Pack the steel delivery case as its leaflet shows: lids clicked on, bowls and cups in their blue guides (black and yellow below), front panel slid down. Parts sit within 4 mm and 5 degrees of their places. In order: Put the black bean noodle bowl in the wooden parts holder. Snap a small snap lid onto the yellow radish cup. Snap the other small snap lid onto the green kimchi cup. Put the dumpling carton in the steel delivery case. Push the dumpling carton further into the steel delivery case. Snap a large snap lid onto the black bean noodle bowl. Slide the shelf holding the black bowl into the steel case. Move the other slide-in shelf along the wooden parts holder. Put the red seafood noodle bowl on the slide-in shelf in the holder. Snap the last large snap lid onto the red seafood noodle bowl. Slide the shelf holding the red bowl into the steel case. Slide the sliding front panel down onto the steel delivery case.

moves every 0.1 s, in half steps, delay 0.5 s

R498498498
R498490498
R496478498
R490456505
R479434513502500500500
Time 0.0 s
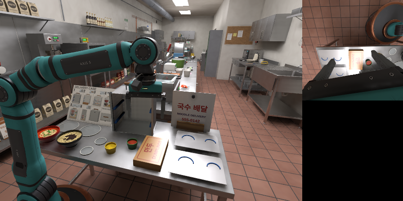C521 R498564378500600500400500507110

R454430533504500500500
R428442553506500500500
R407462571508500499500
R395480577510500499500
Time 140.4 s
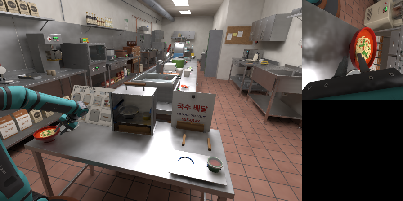C521 R346644473430571487431429487030

R500498498
hold
hold
R500490498
R503480496500498500500
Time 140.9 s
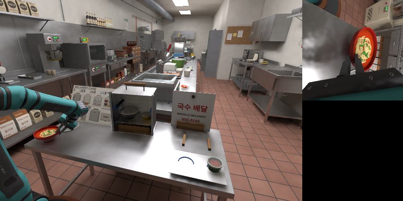C521 R346644473431571487430429487013

R508468491500494502500
R515460484501492504500
R531462475499488504500
R546472465500484502500
R566482450500480502500
R582490439499478502500
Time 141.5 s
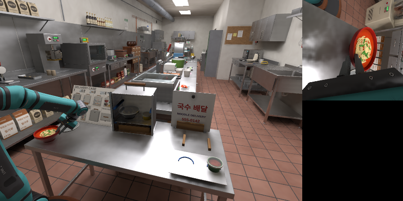C521 R347642473432572486430430486013

R599496427499476504500
R612498422499474504500
R619500420497474501500
R623500421497474501500
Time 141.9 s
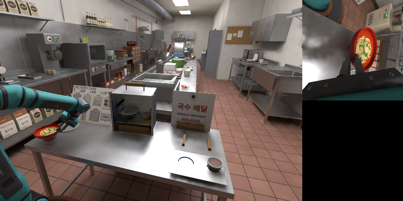C521 R354637467433572480431430479014

R624500425497474501500
R626500429496476503500
R629498434499476502500
R632496436499476502500
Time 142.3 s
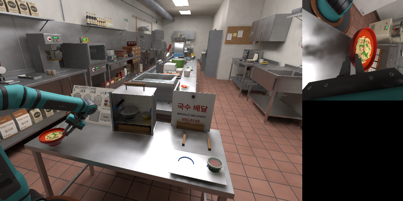C521 R369637457436571472435430470014

R633494440499476502500
R635494443496476502500
R637492449496476502500
R638490453496476502500
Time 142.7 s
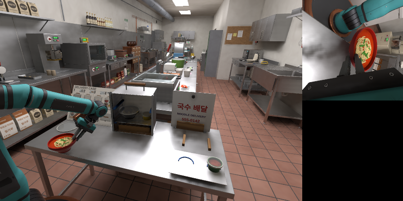C521 R390638444441571463440430461014

R638488456497478500500
R640486461497478500500
R641486465499478501500
R640484470499476501500
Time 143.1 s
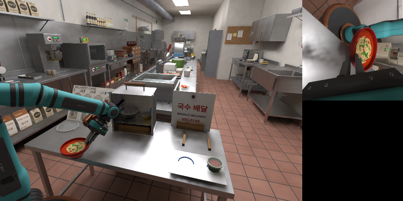C521 R413638435447571455446430453014

R641484472498476501500
R640482475497476500500
R643480480496478501500
R642480483496478501500
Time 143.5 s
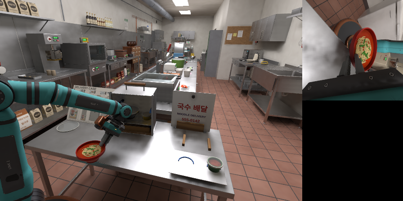C521 R437636428453571448453430446014

R642478486498478501500
R643478491498476501500
R644476493497476499500
R643476497497476499500
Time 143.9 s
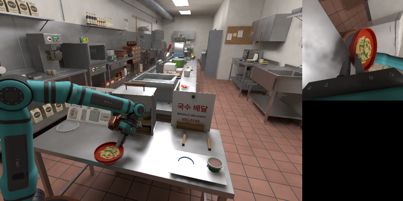C521 R461634423461572442461430440014

R642474500497478499500
R643474502498478501500
R643474504496478501500
R642474507496476501500
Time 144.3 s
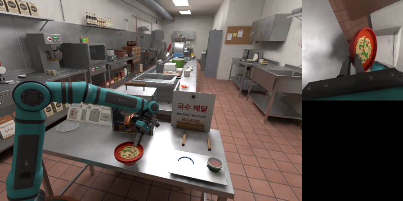C521 R486631422469572437469430435014

R641474511496476499500
R638476515498476499500
R628478516498478498500
R612482514498480498500
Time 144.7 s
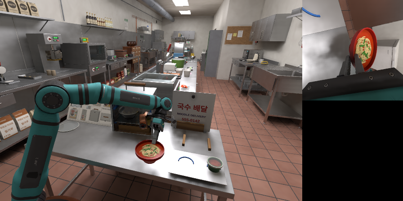C521 R510627422478572434478430432014

R591486513498484500500
R568492510498488500500
R543500506498492500500
R522506502
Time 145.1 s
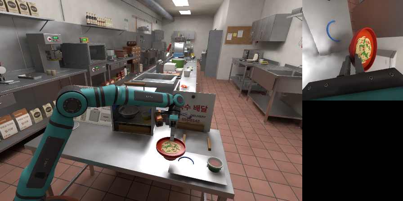C521 R534624424487571431488430430014

R508504500496498498500
hold
hold
R498494500496500500500
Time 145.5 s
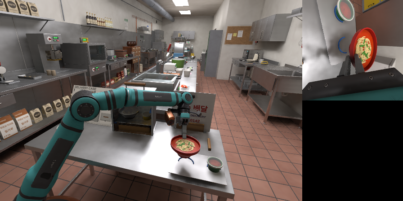C521 R549622427493572431495430429014

hold
hold
R498502498
R498512496
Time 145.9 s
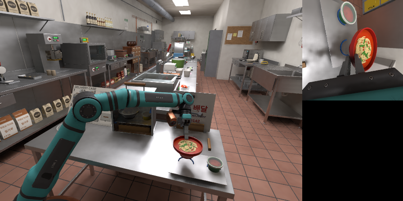C521 R551624427495571430495430429014

R498528494496500500500
R497542492
R497548492
R497548492
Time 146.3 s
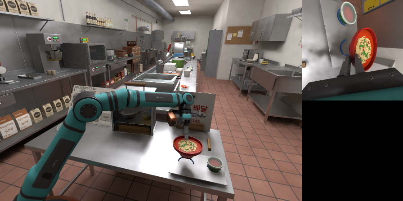C521 R551624427495571430495429429014

R498538496
R498528502
R500516506
R501508508
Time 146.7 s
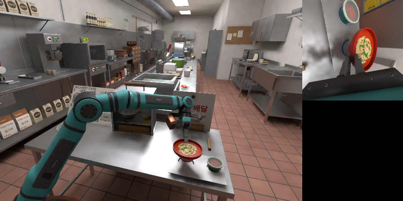C521 R551630426495570429495429430014

hold
R500498502
hold
hold
